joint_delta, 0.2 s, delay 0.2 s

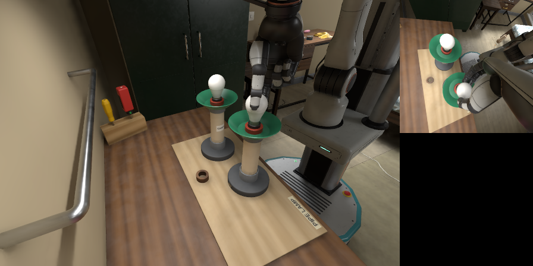R joints -8 2 91 -47 119 114, 526 36 309, 37 21 -90, -75 -51 -43, 48, tips 21 31 177, 33 100 177, 9 100 178, -14 61 79, -31 59 72. Torso joints 404. Base. Camera 889 346 555, -42 -69 -59, -83 56 -6

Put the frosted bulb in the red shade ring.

R510534459569535883485t502514497i499494499m500494499r499500500l501500500 B500500500
